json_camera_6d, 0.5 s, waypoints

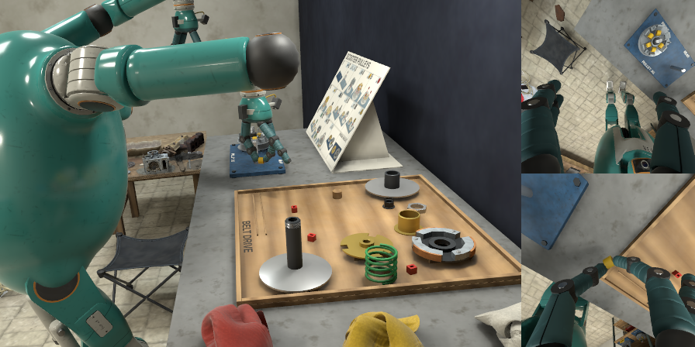R -6 -41 1153, 7 94 34, 71 19 -67, 52, tips 0 -10 145, 12 15 146, -12 103 128. L -211 -337 1440, 7 94 34, 66 21 -72, 126, tips 0 75 145, 12 -74 147, -12 -74 147. Base. Camera 441, -7 -94 -34
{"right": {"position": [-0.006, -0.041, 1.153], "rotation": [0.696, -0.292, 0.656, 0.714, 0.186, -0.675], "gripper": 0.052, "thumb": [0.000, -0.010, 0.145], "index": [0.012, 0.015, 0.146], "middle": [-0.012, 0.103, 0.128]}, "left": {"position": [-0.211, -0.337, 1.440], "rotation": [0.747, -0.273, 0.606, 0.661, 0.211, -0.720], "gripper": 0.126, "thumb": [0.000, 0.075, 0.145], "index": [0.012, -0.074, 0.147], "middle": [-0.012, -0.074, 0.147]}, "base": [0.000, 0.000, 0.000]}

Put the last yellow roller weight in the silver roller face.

{"right": {"position": [-0.004, -0.101, 1.254], "rotation": [0.191, -0.355, 0.915, 0.978, -0.012, -0.208], "gripper": 0.037, "thumb": [0.000, -0.006, 0.144], "index": [0.012, 0.011, 0.145], "middle": [-0.012, 0.103, 0.128]}, "left": {"position": [-0.212, -0.337, 1.440], "rotation": [0.747, -0.273, 0.606, 0.661, 0.211, -0.721], "gripper": 0.126, "thumb": [0.000, 0.075, 0.145], "index": [0.012, -0.074, 0.147], "middle": [-0.012, -0.074, 0.147]}, "base": [0.000, 0.000, 0.000]}
